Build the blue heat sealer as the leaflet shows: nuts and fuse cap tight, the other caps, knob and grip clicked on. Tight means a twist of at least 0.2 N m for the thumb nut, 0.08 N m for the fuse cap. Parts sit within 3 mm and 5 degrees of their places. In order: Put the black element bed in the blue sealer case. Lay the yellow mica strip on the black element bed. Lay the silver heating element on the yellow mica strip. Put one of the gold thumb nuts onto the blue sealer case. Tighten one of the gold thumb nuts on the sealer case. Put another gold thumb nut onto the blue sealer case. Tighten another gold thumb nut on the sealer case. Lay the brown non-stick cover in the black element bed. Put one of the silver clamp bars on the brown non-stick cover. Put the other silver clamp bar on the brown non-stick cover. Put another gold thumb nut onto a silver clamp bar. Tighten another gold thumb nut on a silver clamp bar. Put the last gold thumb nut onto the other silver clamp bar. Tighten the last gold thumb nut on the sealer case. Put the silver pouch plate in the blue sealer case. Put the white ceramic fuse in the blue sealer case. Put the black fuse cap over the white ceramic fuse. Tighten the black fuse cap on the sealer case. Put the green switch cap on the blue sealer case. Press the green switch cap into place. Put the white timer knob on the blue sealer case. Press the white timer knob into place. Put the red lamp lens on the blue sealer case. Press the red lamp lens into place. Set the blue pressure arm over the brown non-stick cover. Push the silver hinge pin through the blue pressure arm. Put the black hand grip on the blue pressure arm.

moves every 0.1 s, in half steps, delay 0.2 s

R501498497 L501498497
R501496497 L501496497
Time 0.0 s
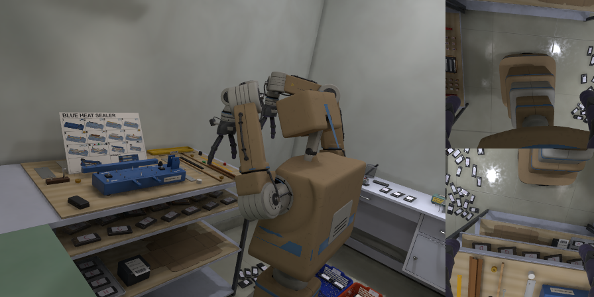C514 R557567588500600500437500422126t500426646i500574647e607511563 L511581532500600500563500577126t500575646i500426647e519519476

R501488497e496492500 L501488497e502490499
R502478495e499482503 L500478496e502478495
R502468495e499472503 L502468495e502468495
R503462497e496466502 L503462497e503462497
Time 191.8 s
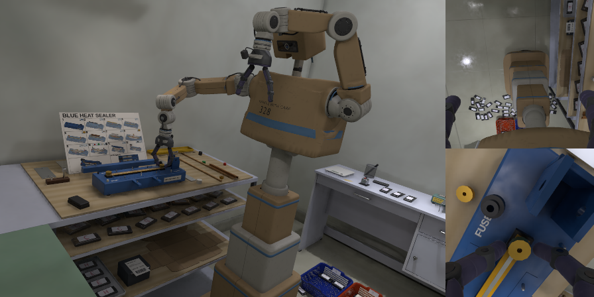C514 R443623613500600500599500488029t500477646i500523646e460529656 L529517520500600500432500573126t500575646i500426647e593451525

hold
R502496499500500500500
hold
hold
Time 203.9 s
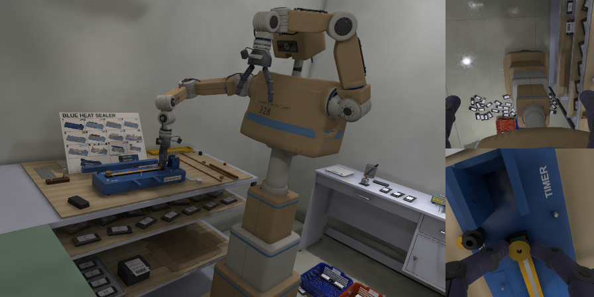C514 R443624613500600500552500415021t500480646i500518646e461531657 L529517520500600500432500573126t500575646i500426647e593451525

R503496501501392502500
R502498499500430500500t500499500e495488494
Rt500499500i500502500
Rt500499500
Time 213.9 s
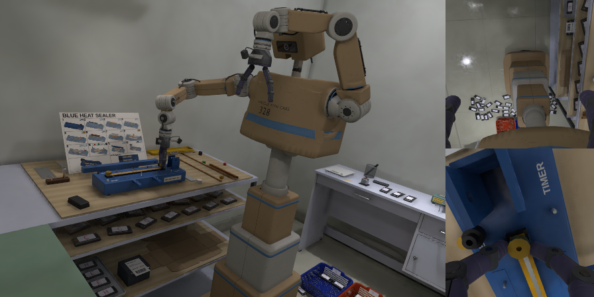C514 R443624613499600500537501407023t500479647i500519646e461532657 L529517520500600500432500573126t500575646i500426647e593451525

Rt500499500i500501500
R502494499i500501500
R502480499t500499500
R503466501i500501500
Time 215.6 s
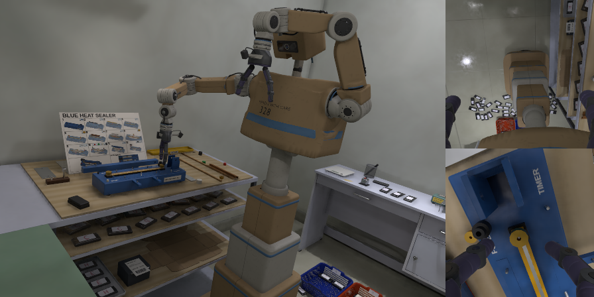C514 R443616613500600500537500407084t500449651i500550651e461527658 L529517520500600500432500573126t500575646i500426647e593451525

Rt500492498
hold
hold
R508472518498506501500t500506500i500494500
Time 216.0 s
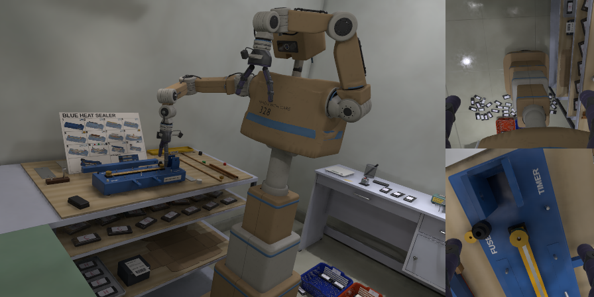C514 R443616613500600500537500407126t500425646i500574647e461527658 L529517520500600500432500573126t500575646i500426647e593451525

R518450540495514502500t500513500i500488500e515468554
R530450572490526502500i500488500e537464593
R539466597487536501500t500510499i500489499
R542478610487540501500t500507500i500489500
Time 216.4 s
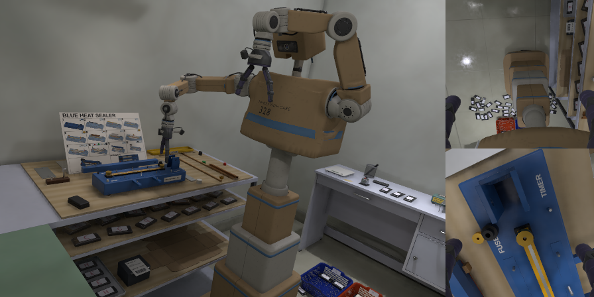C514 R445610618498600497530498405115t500434647i500565647e465522670 L529517520500600500432500573126t500575646i500426647e593450525

R544486614486542502500t500506500i500489500
R544496614485542500500t500505500i500488500e603458599
R543502612484540498500t500506500i500488498e608462581
R542514610484540498500t500507500i500488493e605468563
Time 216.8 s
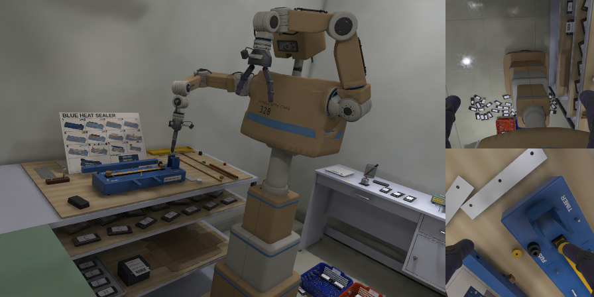C514 R453607642494599489500489401093t500443646i500552647e484513694 L529517520500600500432500573126t500575646i500426647e593451525

R542530608484538498500t500508500i500488487e593474546
R537552593486532498500t500508499i500488486e560496526
R529568575488526499500t500508495i500490490
R519568546494516501500t500509492i500491495
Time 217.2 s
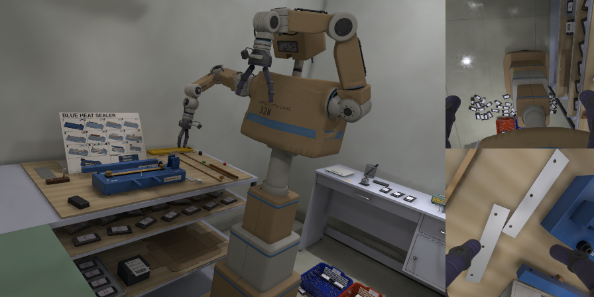C514 R462612665492597479472478407068t500452646i500536638e503509705 L529517520500600500432500573126t500575646i500426647e592451525

R510556522498508501500t500509490i500497499
R505530506t500512488i500496500
Rt500510491
Rt500508495
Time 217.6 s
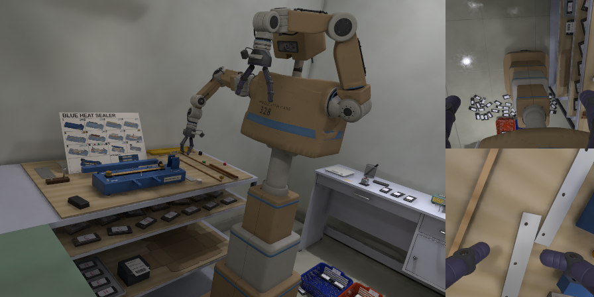C514 R464626673490597476463474411047t500463637i500527631e501512704 L529517520500600500432500573126t500575646i500426647e592451525

Rt500505499
Rt500497504i500493498
Rt500501500i500499500 B500503496
Rt500502499i500501500 B502510484
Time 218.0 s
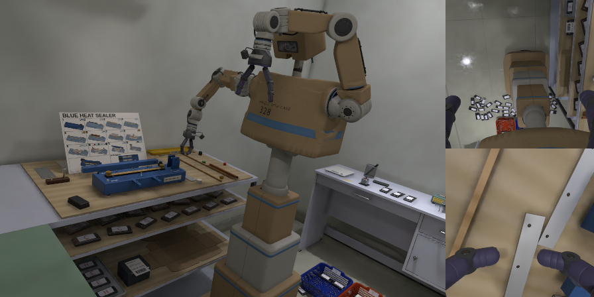C514 R465626674490597476463474411035t500473630i500525631e502512704 L529517520500600500432500573126t500575646i500426647e592451525

B505521468
Rt500502499 B507531454
B510539442
B512544433
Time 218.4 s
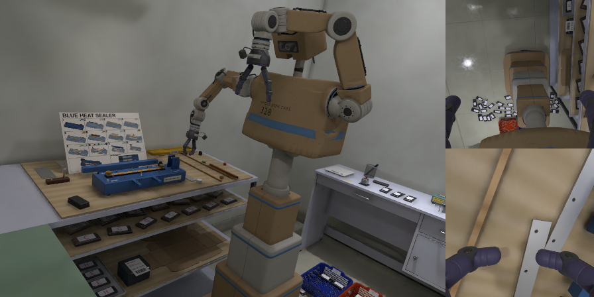C514 R473627676488597477457474414033t500474630i500524630e516512704 L527517519500600500437500577126t500575646i500426647e592451516

B512546430
B512545432
B510539440
B508532451
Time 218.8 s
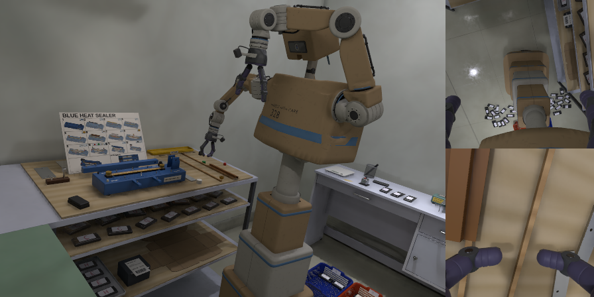C514 R501626677484597480441474424033t500475630i500524630e548513697 L524517512500600500453500588126t500575646i500426647e585451499

B505523466
B503512482
hold
hold
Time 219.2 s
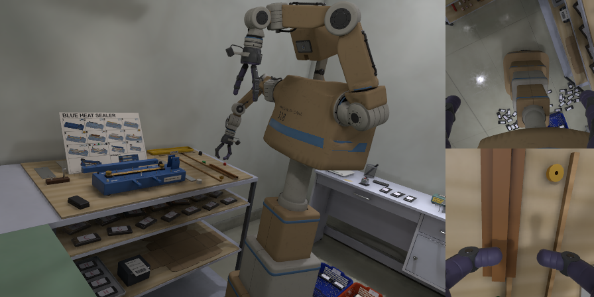C514 R519626676481597482432474432033t500475630i500524630e565513690 L520517509500600500465500594126t500575646i500426647e580451491

hold
hold
hold
hold
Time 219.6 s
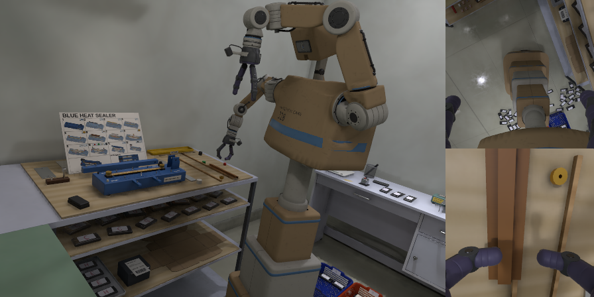C514 R519627677481597482431474432033t500475630i500524630e565513690 L519517510500600500465500594126t500575646i500426647e580451490

hold
hold
R503530501502500499500
R505560502503502497500
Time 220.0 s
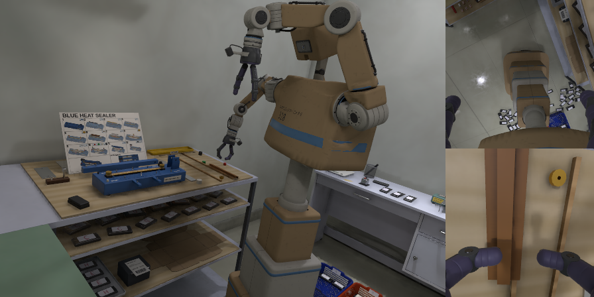C514 R519626676481597482431474432033t500475630i500524630e565513690 L520517510500600500465500594126t500575646i500426647e580451490

R504572505503502497500e413528491
R504564505504502498500e403524484
R504546500
R504524498
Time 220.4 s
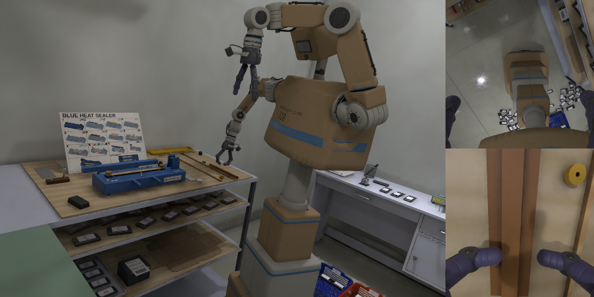C514 R519639677484597484430477432033t500475630i500524630e549518689 L520517510500600500465500594126t500575646i500426647e580451490

R504506500
hold
hold
R501498497i500500501
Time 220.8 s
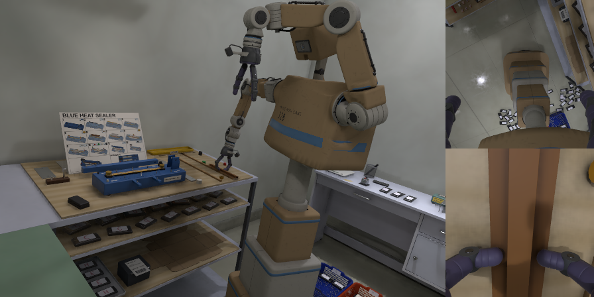C514 R519644677483597485430477432033t500475630i500524630e544520687 L520517510500600500465500594126t500575646i500426647e580451490

Rt500504501i500496501
hold
R503500497t500504500i500495500
Rt500503500i500495500
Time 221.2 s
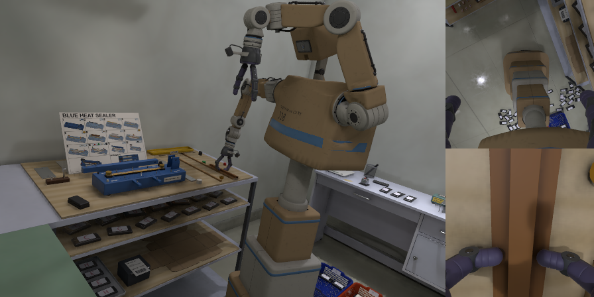C514 R519644677483597485430477432029t500477630i500523630e544520687 L520517510500600500465500594126t500575646i500426647e580451490

Ri500495500
Rt500502501i500496501
Rt500502501i500501501
Rt500503501
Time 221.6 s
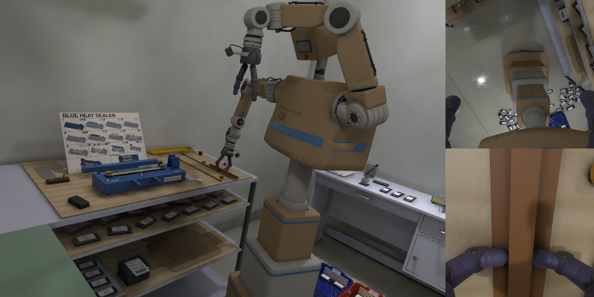C514 R520644677483597485430477432021t500481629i500518630e544520687 L520517510500600500465500594126t500575646i500426647e580451490

Rt500502498i500493497
Rt500506496i500485493
Rt500509494i500479489
Ri500482490
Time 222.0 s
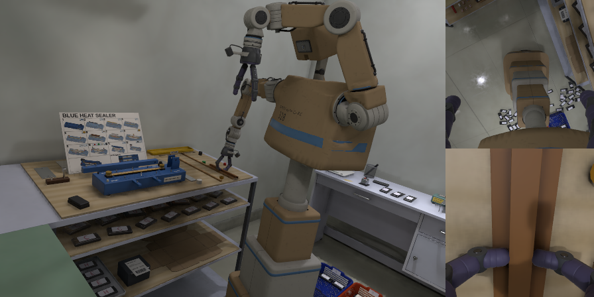C514 R519644677483597485430477432018t500482628i500517629e543520687 L520517510500600500465500594126t500575646i500426647e580451490

R504496498t500511495i500481490
R504488498
R503472497e519484509
R499444494500498500500e542464512 Le496502502
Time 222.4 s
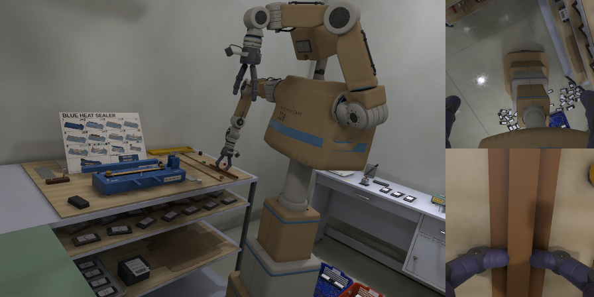C514 R520644677483597485430477432017t500482629i500516630e545520687 L520517510500600500465500594126t500575646i500426647e580451490

R495416489502494499500e560450511
R483398477504484500500
R469392459506474499500
R453406438511460500500
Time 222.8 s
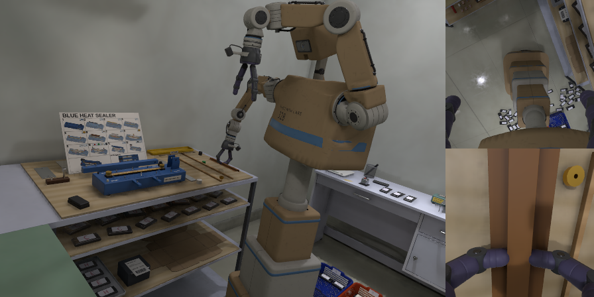C514 R518628675484598485434478428017t500482629i500516630e556510690 L520517510500600500465500594126t500575646i500426647e580451490

R438428420513448499500
R428454407513440499500
R423474401513436499500
R422488399513436499500
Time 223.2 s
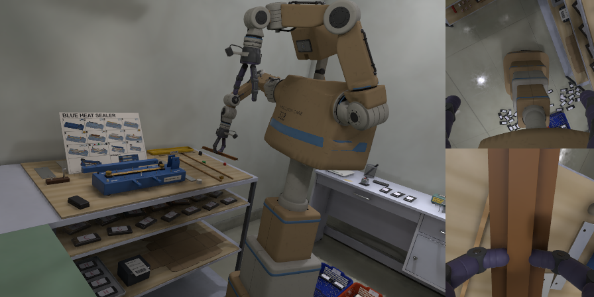C514 R505613659489599489463486408017t500482629i500516630e550509689 L520517510500600500465500594126t500575646i500426647e580451490

R422494399513436499500
R425496400512436497500
R423496401512436497500e382544417
R423496396509434496500e383524399
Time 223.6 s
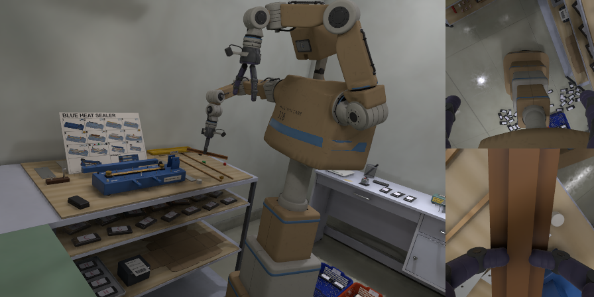C514 R489612638494600493509494401017t500482629i500516630e526522679 L519517510500600500465500594126t500575646i500426647e580451490

R426494404509438496500e398500394
R439494418507448497500e419480402
R458496444506462499500e447478425
R478496470503480501500e472486458
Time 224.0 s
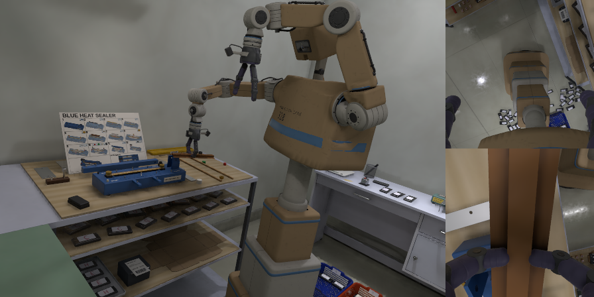C514 R473612618500600498551498414017t500482629i500516630e504523658 L519517509500600500465500594126t500575646i500426647e580451490

hold
R504496498
hold
hold
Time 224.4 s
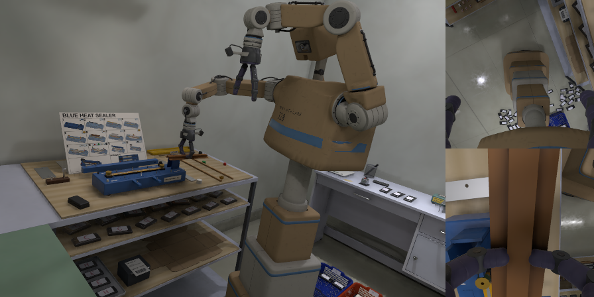C514 R470612615500600499559499419017t500482629i500516630e501521653 L520517510500600500465500594126t500575646i500426647e581451490

hold
B502500500
B507499502
B514497505
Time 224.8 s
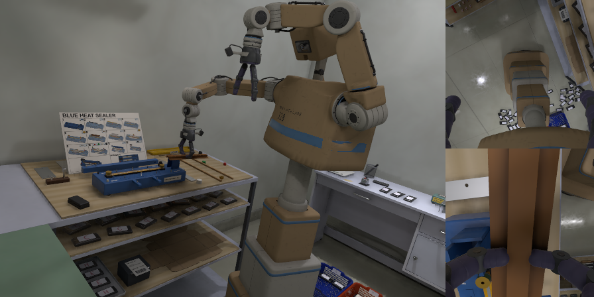C514 R470612614500600499559499419017t500482629i500516630e501521652 L520517510500600500465500594126t500575646i500426647e580451490

B521496508
B527495510
B534494513
B537493514
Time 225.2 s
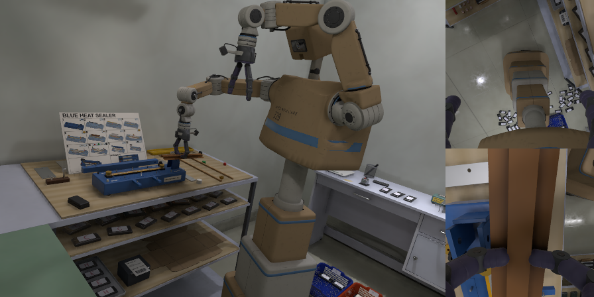C514 R460612610500600499560499420017t500482629i500516630e490521648 L512517507500600500463500593126t500575646i500426647e572452489

B541492515
B542492516
B543492516
B540492515
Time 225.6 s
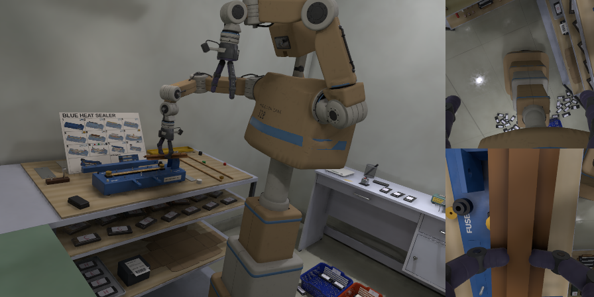C514 R441612601500600499564499423017t500482629i500516630e469521641 L497517500500600500459500591126t500575646i500426647e559451484

B538493514
B534494513
B528494510
B521495508
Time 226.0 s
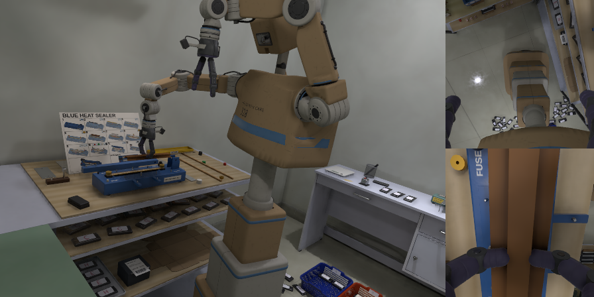C514 R422612592500600499567499426017t500482629i500516630e450521633 L483517493500600500455500589126t500575646i500426647e546451480

B514497505
B507499503
hold
hold
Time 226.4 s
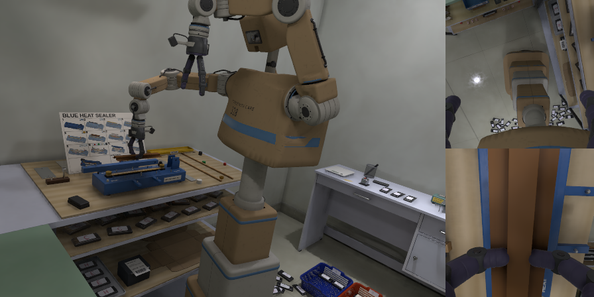C514 R415612588500600499568499427017t500482629i500516630e442521630 L478517490500600500453500588126t500575646i500426647e541451478

hold
hold
R501514497
R503530497 L504498498
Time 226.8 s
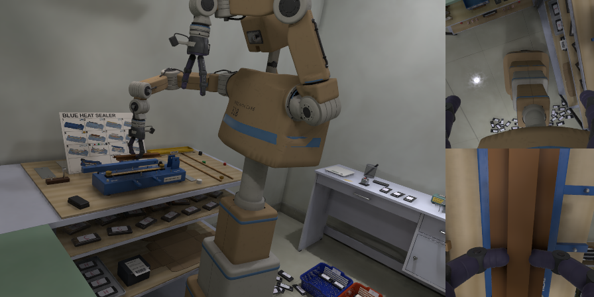C514 R416612588500600499568499427017t500482629i500516630e442521629 L478517490500600500453500588126t500575646i500426647e541451478

R505544498
R507550497
R505544498
R504534498500498500500
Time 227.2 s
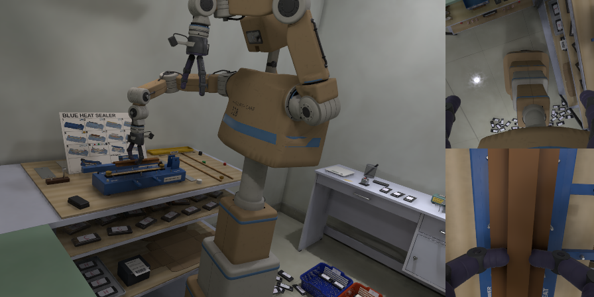C514 R416621587500600499568499427017t500482629i500516630e441526627 L478517490500600500453500588126t500575646i500426647e541451478

R504516498
hold
R504496498501500502500
hold
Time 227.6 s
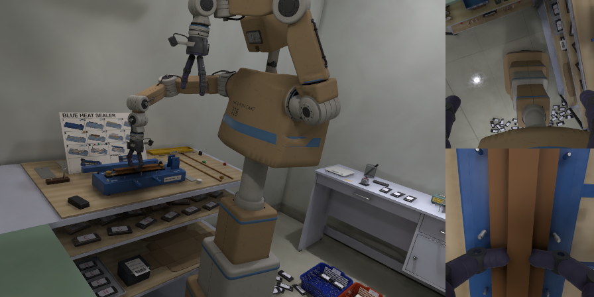C514 R416626587501600499569499428017t500482629i500516630e441528626 L478517490500600500453500588126t500575646i500426647e541451478

hold
R504500500
R503504501501500497500
R503510501
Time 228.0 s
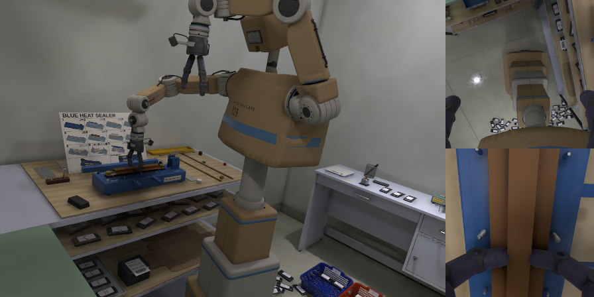C514 R416626587500600500569500428017t500482629i500516630e441528626 L478517490500600500453500588126t500575646i500426647e541451478

R504512500
R504514500
R504512498
R504506498
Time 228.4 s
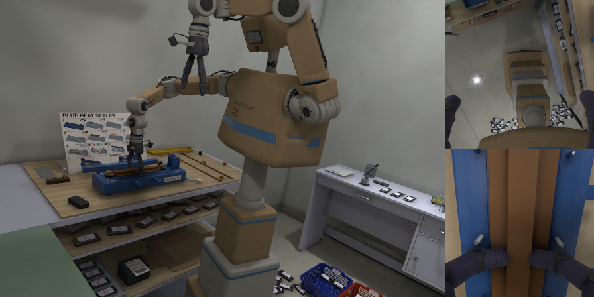C514 R416630587501600500569499428017t500482629i500516630e441530624 L478517490500600500453500588126t500575646i500426647e541451478

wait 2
Rt500509496i500486493
Rt500503499i500495498
Rt500499500i500501500
Rt500497500i500503500
Rt500495500i500505500
Rt500494500i500506500
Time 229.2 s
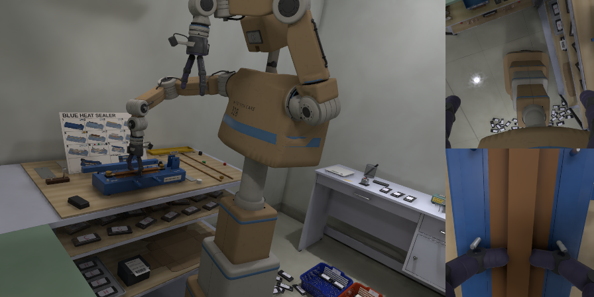C514 R416631587501600500569499428019t500481629i500517630e441531624 L478517490500600500453500588126t500575646i500426647e541451478

Rt500495501
hold
R503494501500502500500t500498501
R504474509500504500500
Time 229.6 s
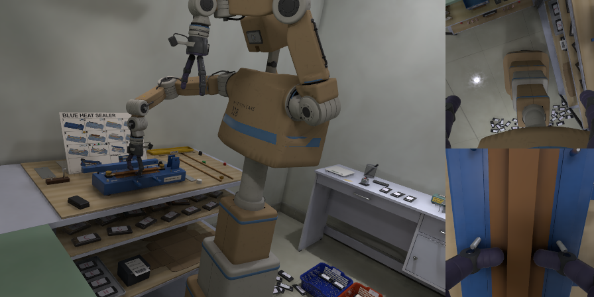C514 R416631587501600500569499428030t500476629i500522630e441531624 L478517490500600500453500588126t500575646i500426647e541451478

R511456524500510500500t500501500
R523462556500526500500t500502500
R534478590500542500500
R540490609500548500500
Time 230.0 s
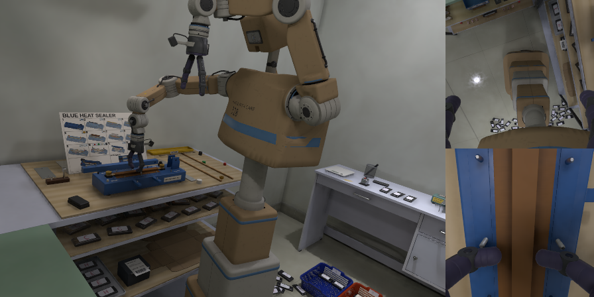C514 R417625591501600500564499424032t500475630i500523630e443527632 L478517490500600500453500588126t500575646i500426647e541451478

R539494612500550500500
R540498614500552500500
R538498610500550500500
R538496610502550499500
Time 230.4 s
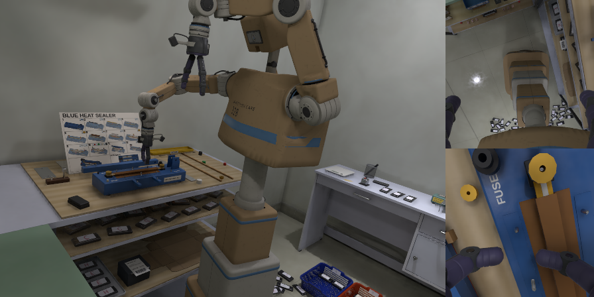C514 R425624614501600500533499406031t500476630i500523630e456525651 L478517490500600500453500588126t500575646i500426647e541451478

R539496612502550499500
R540496614500550500500
R540496614500550500500
R541496611500550500500
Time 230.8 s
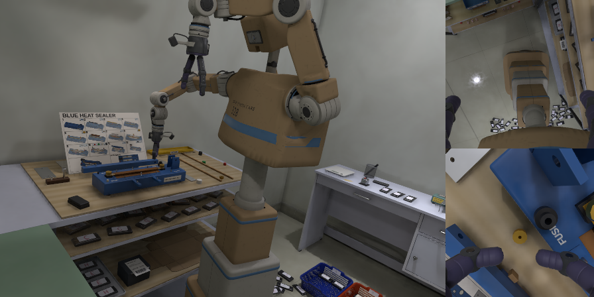C514 R432624638501600500496500400031t500476630i500523630e470520664 L478517490500600500453500588126t500575646i500426647e541451478

R540500609501550502500
R538512606501548502500e536494517
R535524598503544501500
R524536568502530499500
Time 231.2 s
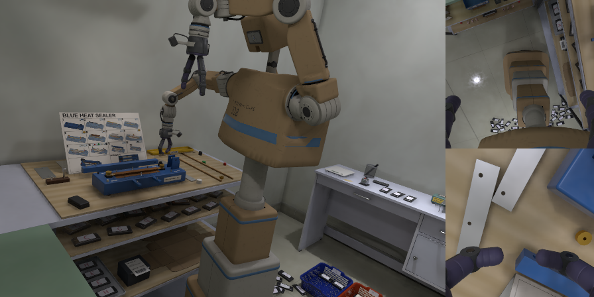C514 R440624662500600500460500408031t500476630i500523630e480516669 L478517490500600500453500588126t500575646i500426647e541452478

R513540534500516500500
R508526512
hold
hold
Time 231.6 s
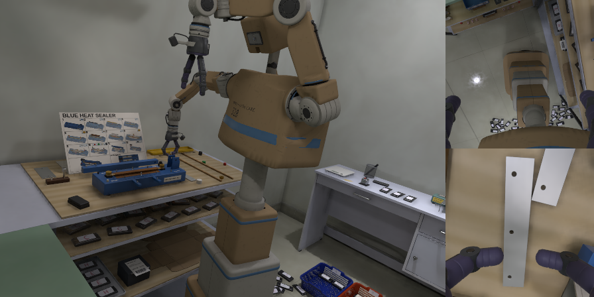C514 R444633675501600499443500418031t500476630i500523630e478519668 L478517490500600500453500588126t500575646i500426647e541452478

R504496498
R502500499t500494500i500507501
R504514498t500492500i500508500
R504530498i500507500
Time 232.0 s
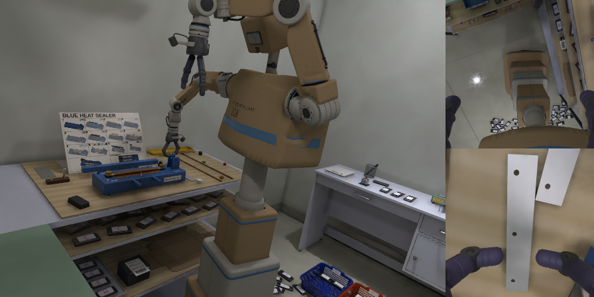C514 R444633675500600500443500418031t500476630i500523630e478519668 L478517490500600500453500588126t500575646i500426647e541452478

R504538498t500497500
R504538498
R504532498
R504528498
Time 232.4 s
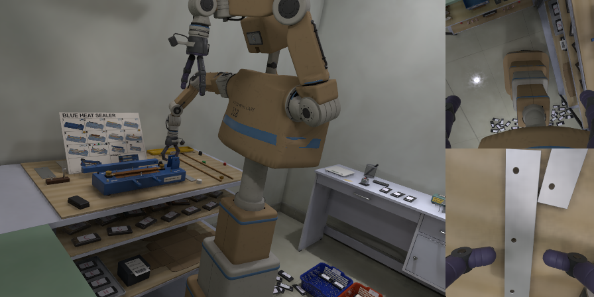C514 R444640675501600500443500418046t500468630i500531630e473523665 L478517490500600500453500588126t500575646i500426647e541452478

R504520498
R502510499
hold
R504502498t500502500i500497500
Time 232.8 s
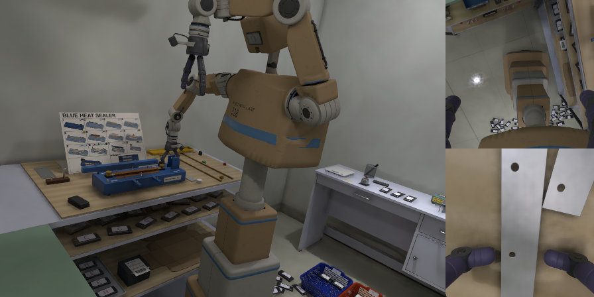C514 R444646675501600500443500418046t500469630i500531630e470526663 L478517490500600500453500588126t500575646i500426647e541452478

Rt500503500i500495500
Rt500502500i500496500
Rt500502500i500495500
R501500497t500506499i500490498
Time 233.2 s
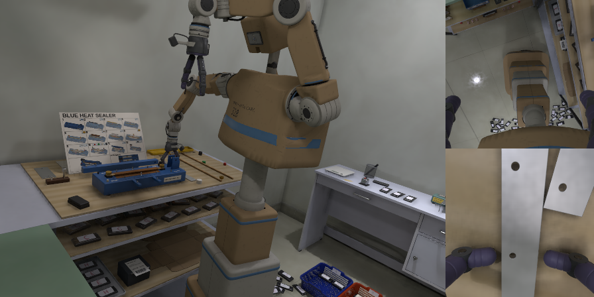C514 R444646675500600500443500418042t500470629i500529629e470526663 L478517490500600500453500588126t500575646i500426647e541452479

Rt500510497i500484495
Rt500511497i500483494
Rt500511497i500485494
hold
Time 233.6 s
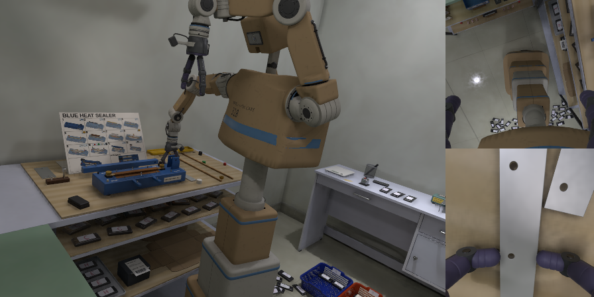C514 R444646675501600500443500418031t500475628i500522628e470526663 L478517490500600500453500588126t500575646i500426647e541452479

Rt500511497i500485494
Ri500484494
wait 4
R501498497
R501490497
R501480497
R503464497t500513495i500482492
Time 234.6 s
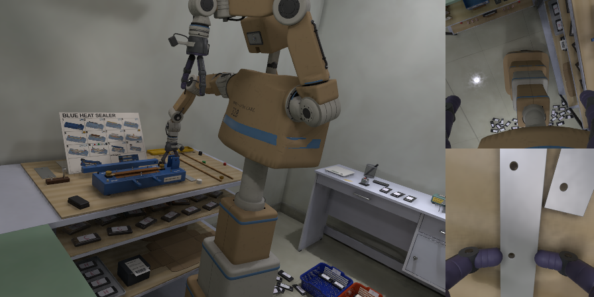C514 R444646675501600500443500418030t500475629i500522629e470526664 L478517490500600500453500588126t500575646i500426647e541452479

R503446497501498502500
R501430493501496502500
R499416487500494500500
R493410475499488498500t500513493i500481490
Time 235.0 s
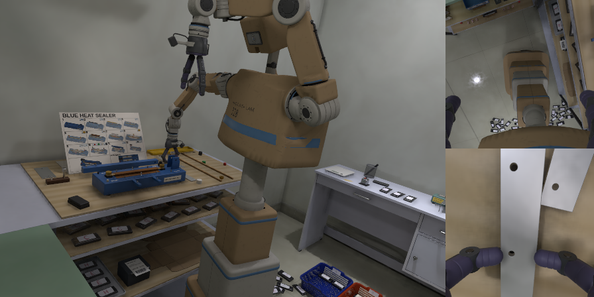C514 R444638675500600500444500417029t500476631i500522630e477519668 L478517490500600500453500588126t500575646i500426647e541452478

R487410460499482498500
R480418445499474498500
R474432433499468498500
R471450421499462498500
